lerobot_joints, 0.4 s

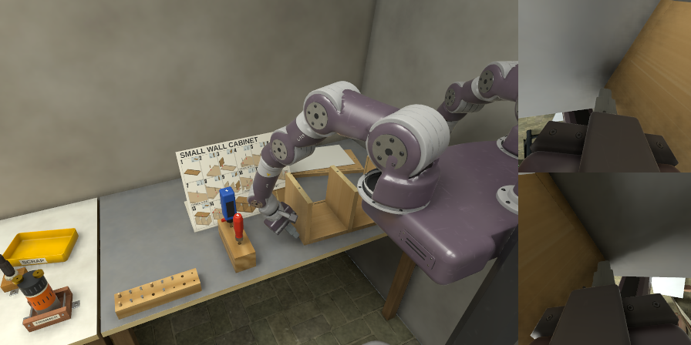R joints 22 91 21 56 46 40 -47, 394 -211 841, -9 54 -84, -34 -81 -48, 0. L joints 19 87 40 31 39 47 -38, 409 202 841, -12 -53 -84, 28 -83 48, 0. Torso joints 962. Base. Camera -297 594 1659, 77 -29 -57, -36 -93 -2
{"right_j1.pos": 22.1, "right_j2.pos": 91.4, "right_j3.pos": 21.4, "right_j4.pos": 55.6, "right_j5.pos": 46.5, "right_j6.pos": 40.1, "right_j7.pos": -47.3, "right_grip.pos": 0, "left_j1.pos": 19.3, "left_j2.pos": 87.3, "left_j3.pos": 39.9, "left_j4.pos": 31.3, "left_j5.pos": 38.9, "left_j6.pos": 47.3, "left_j7.pos": -38.4, "left_grip.pos": 0, "t1.pos": 962.1, "forward.pos": 0.0, "left.pos": 0.0, "turn_left.pos": 0.0}

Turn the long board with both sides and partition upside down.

{"right_j1.pos": 22.2, "right_j2.pos": 93.4, "right_j3.pos": 20.9, "right_j4.pos": 53.8, "right_j5.pos": 47.2, "right_j6.pos": 40.4, "right_j7.pos": -47.2, "right_grip.pos": 0, "left_j1.pos": 19.7, "left_j2.pos": 90.0, "left_j3.pos": 38.5, "left_j4.pos": 29.7, "left_j5.pos": 39.5, "left_j6.pos": 47.7, "left_j7.pos": -38.8, "left_grip.pos": 0, "t1.pos": 962.1, "forward.pos": -0.1, "left.pos": 0.2, "turn_left.pos": 0.0}
